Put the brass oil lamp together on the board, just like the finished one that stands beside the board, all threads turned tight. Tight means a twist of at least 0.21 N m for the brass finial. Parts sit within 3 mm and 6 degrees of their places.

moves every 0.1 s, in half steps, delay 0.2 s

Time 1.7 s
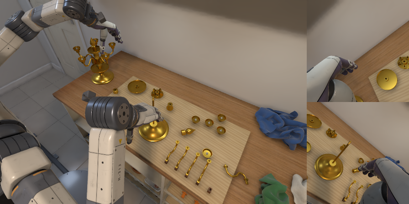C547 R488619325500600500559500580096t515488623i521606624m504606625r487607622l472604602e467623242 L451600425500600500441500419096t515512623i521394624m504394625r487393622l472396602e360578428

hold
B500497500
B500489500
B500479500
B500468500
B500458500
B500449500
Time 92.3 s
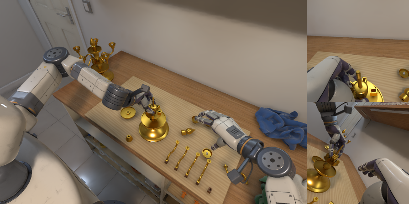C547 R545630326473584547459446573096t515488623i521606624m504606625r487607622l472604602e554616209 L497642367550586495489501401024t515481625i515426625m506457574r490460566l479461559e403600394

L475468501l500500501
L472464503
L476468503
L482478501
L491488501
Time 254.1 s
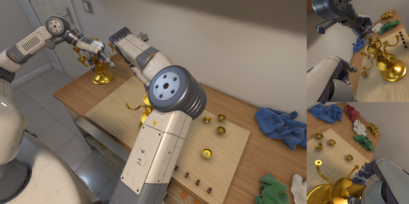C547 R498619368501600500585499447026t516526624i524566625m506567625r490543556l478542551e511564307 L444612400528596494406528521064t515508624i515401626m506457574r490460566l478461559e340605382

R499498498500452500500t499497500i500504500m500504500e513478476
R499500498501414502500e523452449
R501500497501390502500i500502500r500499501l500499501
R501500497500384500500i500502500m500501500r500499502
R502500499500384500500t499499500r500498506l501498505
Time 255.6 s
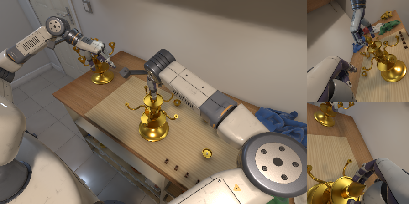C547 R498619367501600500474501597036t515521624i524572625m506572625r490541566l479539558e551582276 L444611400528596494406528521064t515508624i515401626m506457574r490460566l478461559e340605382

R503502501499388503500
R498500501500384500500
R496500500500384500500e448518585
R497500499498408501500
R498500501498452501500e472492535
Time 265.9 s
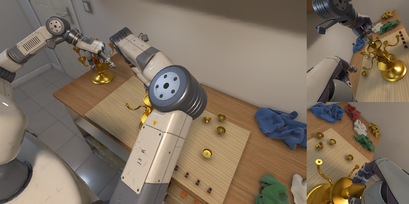C547 R498620368500600500585500447025t515527624i524566625m506567625r490543556l478542550e511564307 L444612400528596494406528521064t515508624i515401626m506457574r490460566l478461559e340605382

hold
R501498497
hold
R501500497500500500500
hold
hold
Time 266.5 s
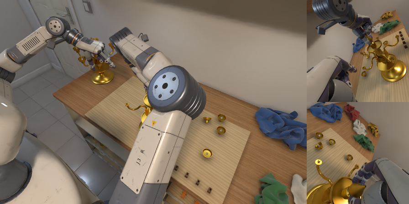C547 R498620368501600500584499446025t515527624i524567625m506567625r490543556l478542550e511564308 L444612400528596494406528521064t515508624i515401626m506457574r490460566l478461559e340605382

hold
R501500497501496502500t501517495i499494498m500492497
R500498496501494502500t500508498i500497499m500496498
R501498495501494502500t500499500i500501500m500501500
R501500497500488500500t500498500i500503500m500503500
R499500498500452500500t499497500i500505500m500505500e516480476
R499500498501414502500t499498500e524456451
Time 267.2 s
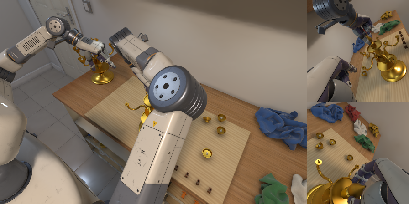C547 R498620367500600500585500448028t516524625i524567625m506567625r490543556l478542550e511564307 L444612400528596494406528521064t515508624i515401626m506457574r490460566l478461559e340605382

R501498497501392502500i500501500
R501498497500386500500t500498500i499500500m500501500r500498504l500498503
R500500500500384500500t500499500i499500500l500499503
R501502502500384500500r500498507l500499504
R501502502501386502500r500500504
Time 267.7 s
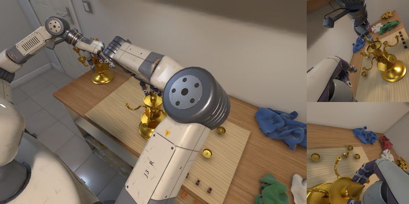C547 R498619367501600500597500526035t515521625i524571625m506572625r490542558l478541552e524558293 L444611400528596494407528521064t515508624i515401626m506457574r490460566l478461559e340605382

R500498500501386502500i500501501r500500502l501498504e586544430
R502500499501384502500r500500502
R502500499501386502500r500499503l501499503
R503502501499392503500r500500502e556568464
R502500503499398503500r500500502l500500502
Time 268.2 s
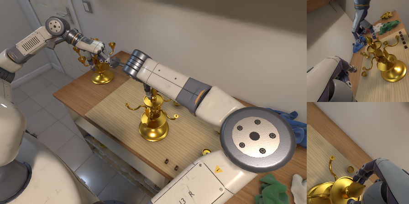C547 R498620367501600500528500596036t515521625i524572626m506572625r490541564l478539558e545571277 L444611400528596494406528521064t515508624i515401626m506457574r490460566l478461559e340605382

R499500503501398502500l500500501e533592508
R499500503501398502500e523620538
R503502501499394503500
R503502501499390503500
R500500500500384500500
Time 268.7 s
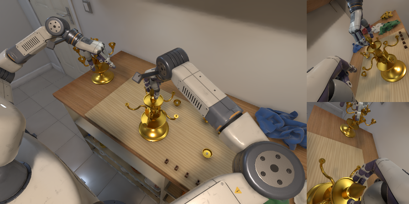C547 R498619367501600500441501581036t515521625i524572626m506572625r490540566l479539560e552593281 L444611400528596494406528521064t515508624i515401626m506457574r490460566l478461559e340605382

R498500501500384500500e448518585
R497500502498408501500
R498500501498452501500
R500500500500486500500
Re500492500
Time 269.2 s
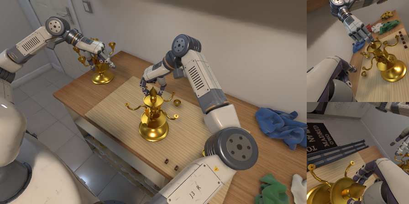C547 R498619367500600500400500505036t515521625i524572626m506572625r490540566l479539560e542599297 L444612400528596494406528521064t515508624i515401626m506457574r490460566l478461559e340606382

hold
hold
hold
hold
Rt500506500i500493500m500495500
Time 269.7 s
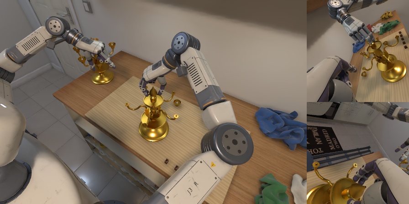C547 R498620367500600500400500503036t515521625i524572626m506572625r490540566l479539560e542598297 L444611400528596494406528521064t515508624i515401626m506457574r490460566l478461559e340605382

hold
Rt500505500m500495500
Rt500504499i500497499m500499499
Rt501511497i499494498m500496498r500500498l500500498
Rt502519495i499491497m499492497r500500497l501500497
R500500500499524498500t502520494i499490497m499491497r500500497
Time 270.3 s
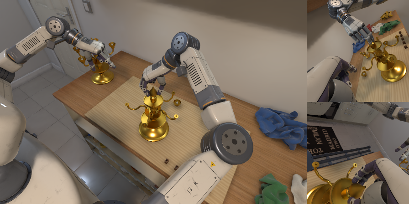C547 R498620367500600500400500503027t515525624i524566626m507568625r490540566l478539559e542598297 L444611400528596494406528521064t515508624i515401626m506457574r490460566l478461559e340605382

R500498500499568498500t502520494i499489497r500500497l501501497
R499498498500602500500r500500497e551482421
R501498497503614501500r500500497l500501498
R499498498502612499500r500500497l500500498
R500498500500608500500
